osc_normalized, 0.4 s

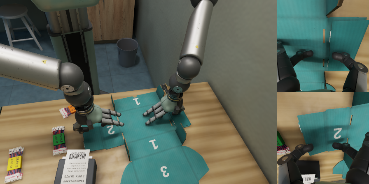R 497 -47 854, 3 12 -99, 13 98 12, 45, tips 0 -32 129, 23 102 129, 0 31 130, -23 102 129. L 534 274 804, 0 1 -100, 18 98 1, 44, tips 0 31 128, 23 -102 130, 0 -31 131, -23 -103 129. Base. Camera 853 -90 1515, -54 33 -77, 42 90 9

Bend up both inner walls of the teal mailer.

[-0.024, -0.225, -0.221, 0.001, -0.002, 0.013, 0.28, 0.000, 0.000, 0.000, 0.000, 0.000, 0.000, 0.000, 0.000, 0.000, 0.000, 0.000, 0.000, 0.000, -0.002, 0.001, 0.000, 0.000, 0.000, 0.27, 0.000, 0.000, 0.000, 0.000, 0.000, 0.000, 0.000, 0.000, 0.000, 0.000, 0.000, 0.000, 0.000, 0.000, 0.000]
